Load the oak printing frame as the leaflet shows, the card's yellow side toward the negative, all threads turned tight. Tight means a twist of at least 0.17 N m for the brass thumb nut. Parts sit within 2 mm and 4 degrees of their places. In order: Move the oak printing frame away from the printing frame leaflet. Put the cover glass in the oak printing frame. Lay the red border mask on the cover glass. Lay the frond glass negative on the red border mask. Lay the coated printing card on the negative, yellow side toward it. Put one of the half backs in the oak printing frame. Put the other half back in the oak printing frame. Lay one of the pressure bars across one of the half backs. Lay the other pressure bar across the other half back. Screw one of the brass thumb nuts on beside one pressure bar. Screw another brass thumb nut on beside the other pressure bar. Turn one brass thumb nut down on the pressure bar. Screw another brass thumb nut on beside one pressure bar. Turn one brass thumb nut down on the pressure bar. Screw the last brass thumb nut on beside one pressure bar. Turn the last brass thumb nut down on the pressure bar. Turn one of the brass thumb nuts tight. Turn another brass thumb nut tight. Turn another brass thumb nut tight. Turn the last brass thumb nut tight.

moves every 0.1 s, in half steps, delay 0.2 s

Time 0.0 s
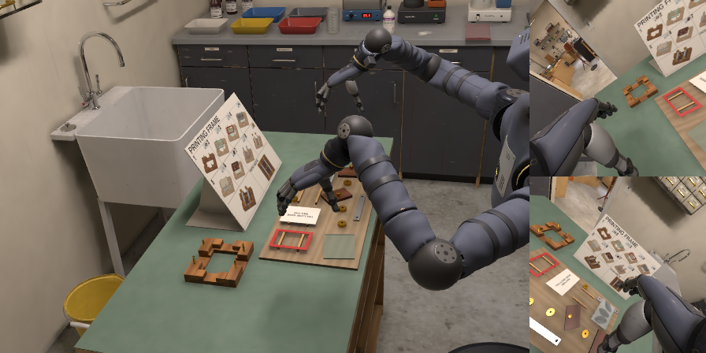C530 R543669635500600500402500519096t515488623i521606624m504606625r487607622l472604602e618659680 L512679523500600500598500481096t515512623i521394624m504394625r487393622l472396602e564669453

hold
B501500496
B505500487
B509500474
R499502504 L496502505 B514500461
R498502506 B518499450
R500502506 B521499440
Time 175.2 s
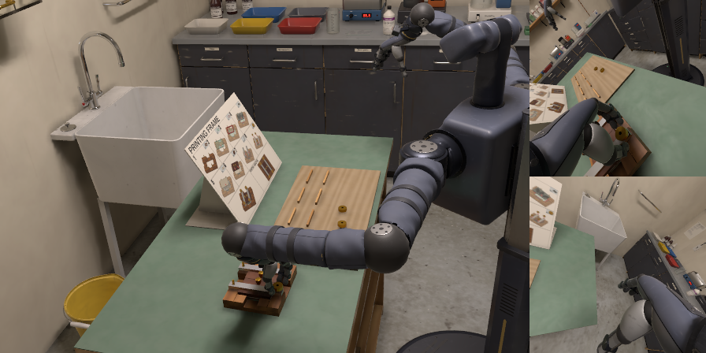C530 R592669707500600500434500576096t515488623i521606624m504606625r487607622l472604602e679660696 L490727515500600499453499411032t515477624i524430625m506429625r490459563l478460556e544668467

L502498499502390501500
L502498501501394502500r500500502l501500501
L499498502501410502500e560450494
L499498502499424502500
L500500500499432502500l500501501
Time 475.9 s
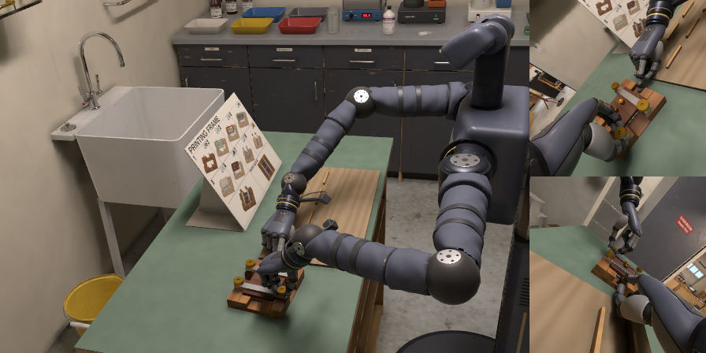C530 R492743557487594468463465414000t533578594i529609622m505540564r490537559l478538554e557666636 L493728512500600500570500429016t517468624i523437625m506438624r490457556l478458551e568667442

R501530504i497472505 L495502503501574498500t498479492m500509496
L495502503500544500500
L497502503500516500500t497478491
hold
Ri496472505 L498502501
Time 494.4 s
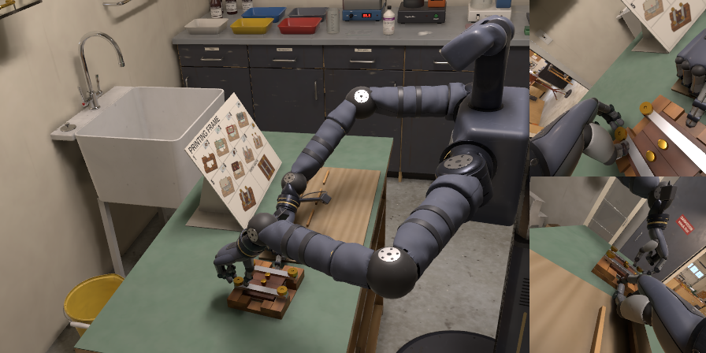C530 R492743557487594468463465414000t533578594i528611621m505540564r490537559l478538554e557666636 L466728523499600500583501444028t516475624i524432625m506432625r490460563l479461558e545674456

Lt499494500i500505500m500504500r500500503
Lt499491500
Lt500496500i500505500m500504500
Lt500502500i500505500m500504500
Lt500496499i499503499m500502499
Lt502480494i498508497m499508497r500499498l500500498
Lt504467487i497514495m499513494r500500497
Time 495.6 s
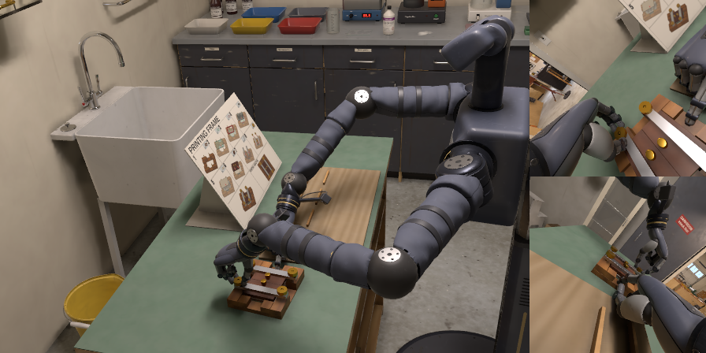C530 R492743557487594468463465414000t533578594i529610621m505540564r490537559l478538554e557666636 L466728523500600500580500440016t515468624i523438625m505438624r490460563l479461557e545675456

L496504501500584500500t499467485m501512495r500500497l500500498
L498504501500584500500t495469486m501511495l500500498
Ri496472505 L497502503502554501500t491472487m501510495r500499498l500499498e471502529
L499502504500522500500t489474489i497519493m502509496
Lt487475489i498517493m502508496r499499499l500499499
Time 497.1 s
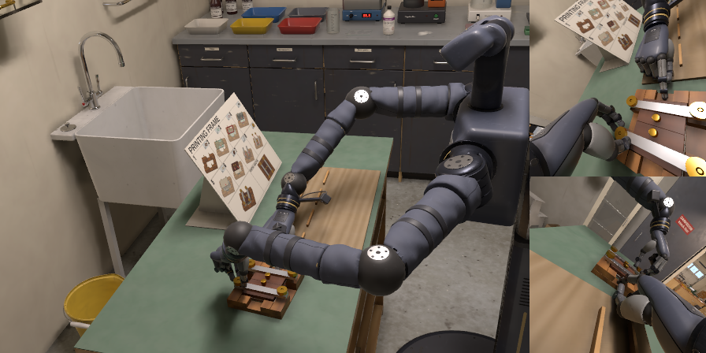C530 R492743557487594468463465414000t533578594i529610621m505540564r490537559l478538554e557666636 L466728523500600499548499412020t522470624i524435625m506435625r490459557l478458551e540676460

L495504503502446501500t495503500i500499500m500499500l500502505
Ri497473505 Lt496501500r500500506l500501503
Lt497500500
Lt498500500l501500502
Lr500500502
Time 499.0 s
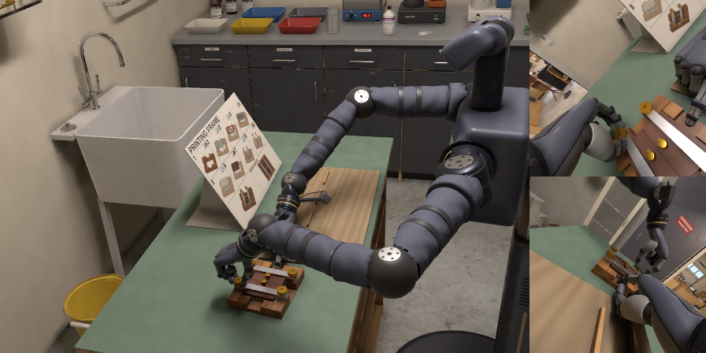C530 R492743557487594468463465414000t533578594i529610621m505540564r490537559l478538554e557666636 L466728523499600500582501443016t514468624i524438625m505438624r490460563l479461557e545674456

L496504501500572500500t504466484r500500497l500500498
L496504501500580500500t501467485i498518493m499515493r500500497l500500498
L498504501500586500500t499469486i498518493m501512494l500499498
L498504501500576500500t495471487m501511495r500499498l500499498
L499504502500544500500t492473489i497518494m501510496e476504525
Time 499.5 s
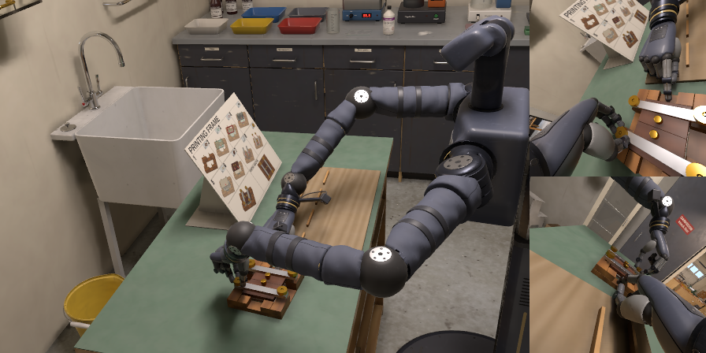C530 R492743557487594468463465414000t533578594i529610621m505540564r490537559l478538554e557666636 L466728523500600500540500408014t522467624i524437625m505441624r490460559l479460553e541676459

L501502502501516498500t488475489m501508496l500499499
Lt487476490i497517494m501507497r499499499
Lt486477491i497516494m501507497l500499499
L498502499500500500500t485478491m501507497r499499499
Ri496474506 Lt485478490r500498499
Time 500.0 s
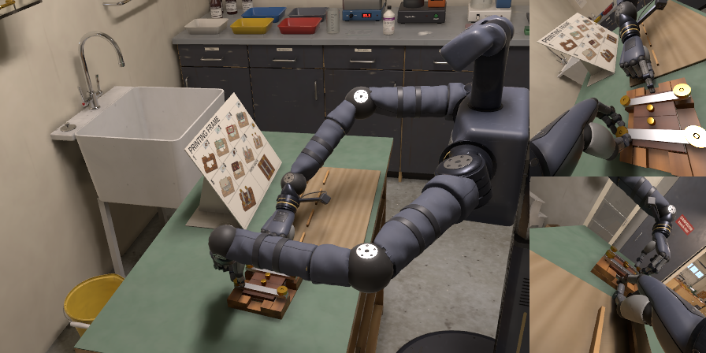C530 R492743557487594468463465414000t533578594i529610621m505540564r490537559l478538554e557666636 L465728523500600501514501401013t525466623i524436626m505441624r490459557l478459551e536678465

Lt485477490i498515494
Lt484477490
L496504499500500500500
hold
hold
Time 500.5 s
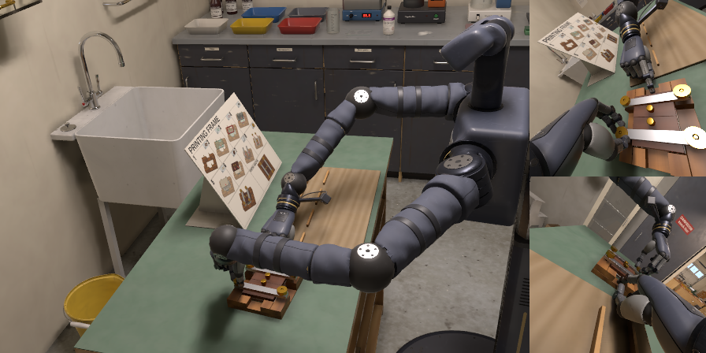C530 R492743557487594468463465414000t533578594i529611621m505540564r490537559l478538554e557666636 L466728523500600501514501401014t521468624i525437625m505440625r490457556l478458551e536678464

hold
Ri497473505 L498504501498492499500t493482493i498511496m500508496
L498504501498480499500t496493498i499504499m500503499
L498502501499476498500t500501500i500499500m500499500
L498498501501476498500t500502500i500498500m500498500
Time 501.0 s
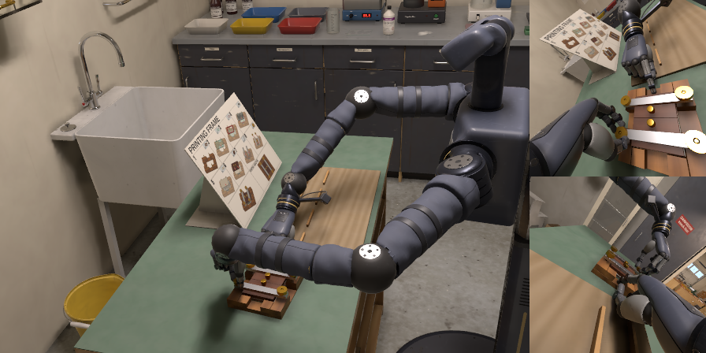C530 R492743557487594468463465414000t533578594i529610621m505540564r490537559l478538554e557666636 L466728523499600500520500402015t519468624i525437625m505439625r490457556l478458551e537678463

L498484501500480500500t500503500i500497500m500497500
Ri496473505 L499470504500480500500t500503500i500496500m500496500
L500474508500466500500t498506500i499494500m501492500r500501502l500501501
L501488513500448500500t497506500m501494500r500502506l501502505
L501496517500434500500m501496500r500501504l500502504
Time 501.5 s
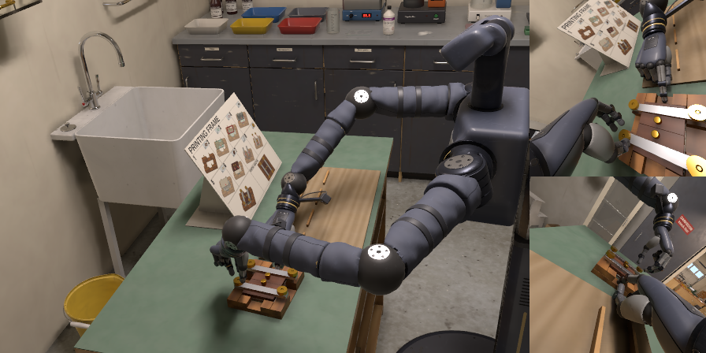C530 R492743557487594468463465414000t533578594i529610621m505540564r490537559l478538554e557666636 L466723524500600500541500409024t519472624i525432625m504434625r490457556l478458551e540675460

L503500519501426498500t498502500m501499500r500503504l500500504
L505504520502424499500r500502504l500501504
L505504520500422500500l501501504
L504504522500420500500t499500500
Ri497473505 L504504524500412500500r500500502
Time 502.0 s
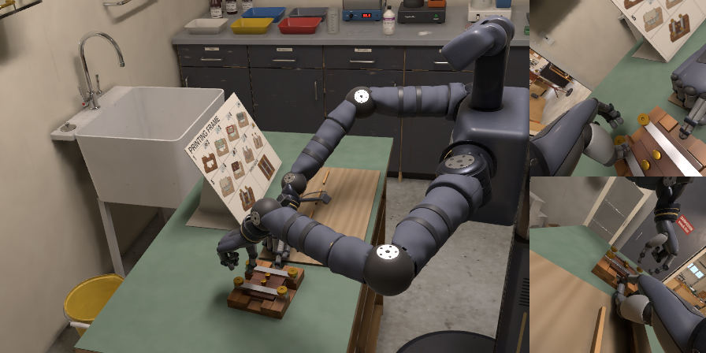C530 R492743557487594468463465414000t533578594i528610621m505540564r490537559l478538554e557666636 L469722528500600500588500452034t516478624i524429625m506429625r490461563l478461558e543673457

L503504526501404498500r500499501
L505504526501398498500r500499501
L507504527499398498500e434516585
L506504524499404498500e439512591
Ri497473506 L506504524499410498500e448506587
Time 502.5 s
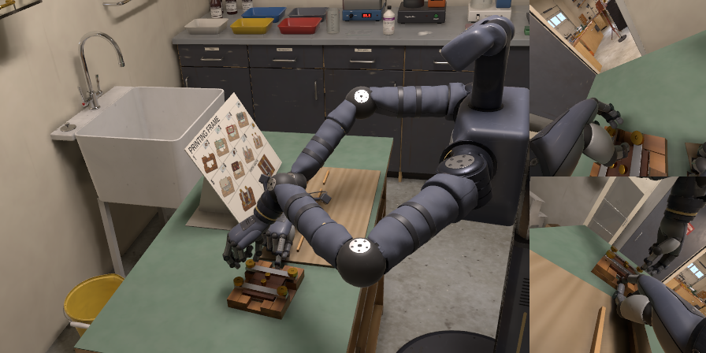C530 R492743557487594468463465414000t533578594i529610621m505540564r490537559l478538554e557666636 L471722535500600501594500535034t515478624i524429625m506429625r490460566l479461559e533677468

L505514520497428497500e462494570
L501520513497450497500e473482551
L498526506499472498500e486484527
L498528501501488498500e495494511
L496524499501496498500e496494507
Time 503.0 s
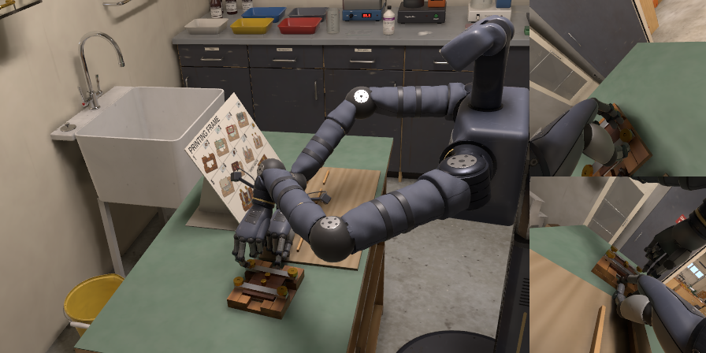C530 R492743558487594468463465414000t533578594i529611621m505540564r490537559l478538554e557666636 L473724540499600500553500585034t515478624i524429625m506429625r490460566l479461559e521677488

Ri497472505 L496518501e496492505
L496508501
hold
hold
hold
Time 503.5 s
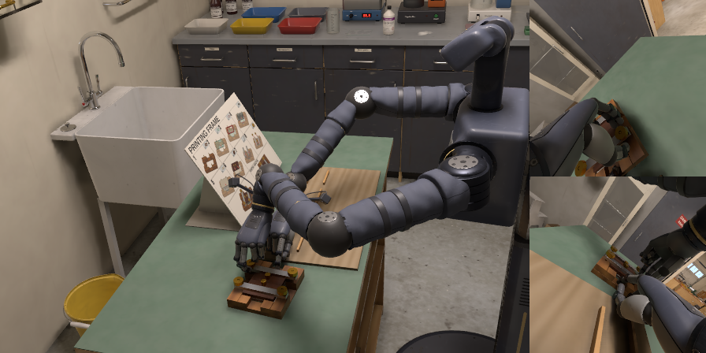C530 R492743557487594468463465414000t533578594i529610621m505540564r490537559l478538554e557666636 L473728540500600500550500587034t515478624i524429625m506429625r490460566l479461559e520675489

hold
L494504498
Le500494500
Ri496473505
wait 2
L494504500
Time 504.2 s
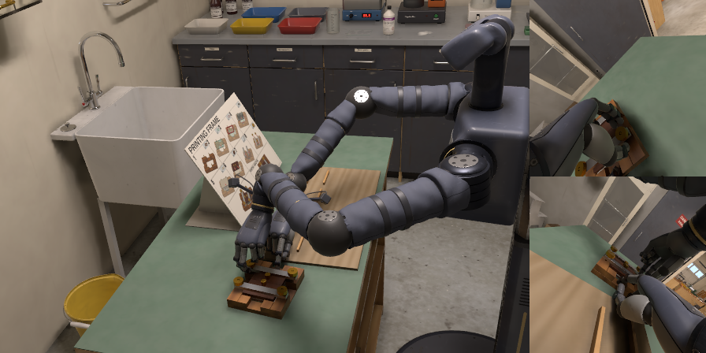C530 R492743557487594468463465414000t533578594i529610621m505540564r490537559l478538554e557666636 L473728540500600500550500586034t515478624i524429625m506429625r490460566l479461559e520674489

hold
Lt500497500i500504500m500504500
Lt500489500i500511500m500510500
Lt501492499i499504499m500504499r500500499
Lt500499500i500502500m500502500r500500501
Lt500496499i499503499m500503499
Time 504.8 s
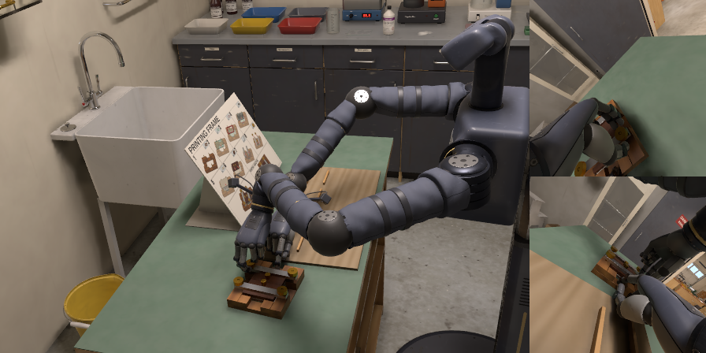C530 R492743557487594468463465414000t533578594i529610621m505540564r490537559l478538554e557666636 L473728540500600500550500586026t515474624i524433625m506433625r490460566l479461559e520674489

Lt502481495i499511498m500510497r500500498l500500498
Lt503468487i498517494m499515493
Ri497473506 Lt504465484i497518493m499516492r500500497l501500497
L496504499500508500500i497518493m499516493r500500497
L496502499500548500500t503467485r500500497l501499498
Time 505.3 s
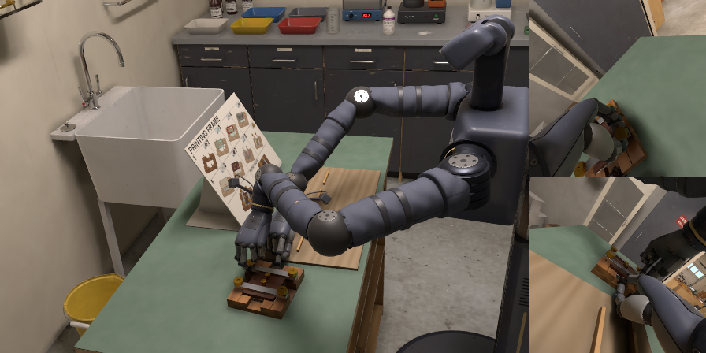C530 R492743557487594468463465414000t533578594i529610621m505540564r490537559l478538554e557666636 L473728540500600500550500586017t516469624i524438625m506438624r490460564l479461558e520674489

L496502499500592500500t503468486m500514494r500500497l501499498e532482430
Ri496471506 L497504497500612500500t502471487i497516494m501513494r500500497l500500498
L497504497500616500500t501474489i497514495m501512495l500500498
L496504499501614498500t500476491i497513496m500511496r500499497l500500498
L496504499501612498500t500478492i497512496m500510496l500499498e554486432
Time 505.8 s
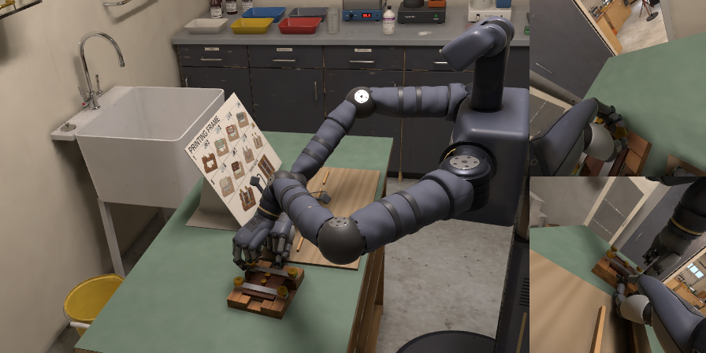C530 R492743558487594468463465414000t533578594i529611621m505540564r490537559l478538554e557666636 L473728540500600500589500546015t517468624i525438625m505438624r490460560l479460554e526672477

L496504499502600501500t499480493i497512496m500510496
L496504499502586501500t499482493i497511496m501509496r499499499l500499499
Ri497472505 L496504501502580499500t499482494l500499499
L496504501502576499500t499481494i498513496r499499499e507494491
L498502501502574499500t499477491i498515495m500510495r500498499
